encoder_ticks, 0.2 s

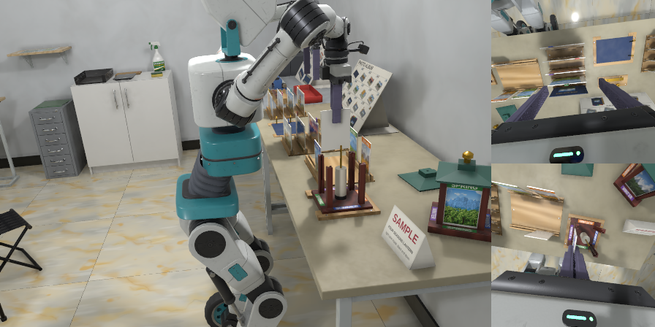R joints 147 37 -123 116 -48 79 62, 354 -157 254, 0 1 -100, -1 -100 -1, 2. L joints -29 124 46 96 121 -98 29, 420 359 292, 0 0 -100, 0 100 0, 128. Torso joints 327. Base. Camera -44 -1366 634, 9 92 -37, 99 -13 -7
3722,2464,643,3369,1507,2943,2754,2,1715,3461,2572,3135,3421,938,2380,128,327,0,0,2048

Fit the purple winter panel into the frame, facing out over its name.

3719,2464,633,3374,1498,2937,2773,0,1715,3463,2573,3136,3422,938,2382,128,327,0,0,2048
